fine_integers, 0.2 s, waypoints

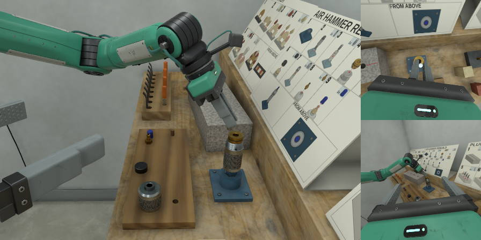R 470 -142 352, 59 81 -7, 81 -59 0, 110. L 719 170 190, 54 -17 -83, -29 -96 0, 11. Base. Camera 587 -391 498, 4 88 -48, 100 -3 1
47020,-14238,35182,-17229,-8752,-16004,11000,71891,16988,19026,28888,-4354,8901,1129,0,0,0

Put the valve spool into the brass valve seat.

47007,-14238,35185,-17215,-8762,-16014,11000,73405,16841,18704,28876,-4333,9014,0,-1,-9,-5
